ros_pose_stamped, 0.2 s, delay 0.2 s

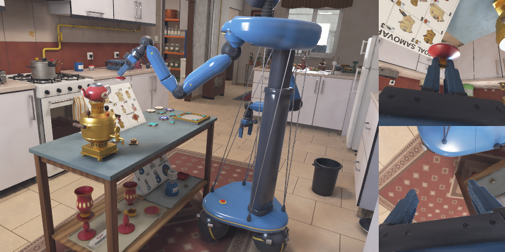R 208 -188 661, 5 0 -100, 0 100 0, 94. L 437 699 1126, 39 52 -76, -80 60 0, 14. Base. Camera -1014 1444 1330, 72 -63 -30, -65 -76 5
right_pose: {position: {x: 0.2082, y: -0.1880, z: 0.6614}, orientation: {x: 0.000, y: 1.000, z: -0.001, w: 0.027}}
right_gripper: {position: 0.0940}
left_pose: {position: {x: 0.4372, y: 0.6991, z: 1.1261}, orientation: {x: -0.420, y: 0.839, z: 0.156, w: 0.310}}
left_gripper: {position: 0.0139}
base: {forward: 0.0000, left: 0.0000, turn_left: 0.000}

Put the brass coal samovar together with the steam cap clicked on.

right_pose: {position: {x: 0.2082, y: -0.1880, z: 0.6615}, orientation: {x: 0.000, y: 1.000, z: -0.002, w: 0.027}}
left_pose: {position: {x: 0.3774, y: 0.7740, z: 1.1486}, orientation: {x: -0.457, y: 0.816, z: 0.173, w: 0.309}}
left_gripper: {position: 0.0069}
base: {forward: 0.0001, left: -0.0001, turn_left: 0.000}
